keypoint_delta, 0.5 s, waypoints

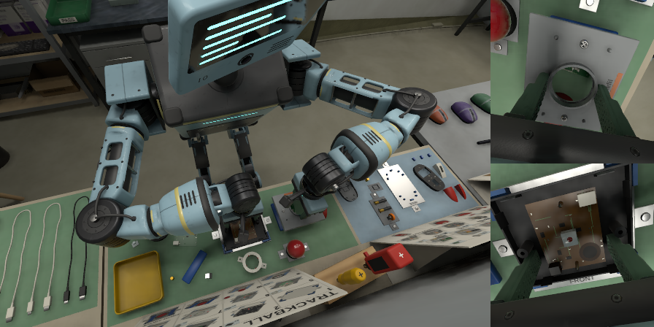R 5 704 227, 0 100 0, -96 0 -28, 82. L 182 661 259, -3 100 1, -28 -2 96, 57. Base. Camera 727, 2 85 52, 100 -3 0

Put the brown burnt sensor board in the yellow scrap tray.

R499496500477498493526500506 L499500500503500488497500511 B500500500
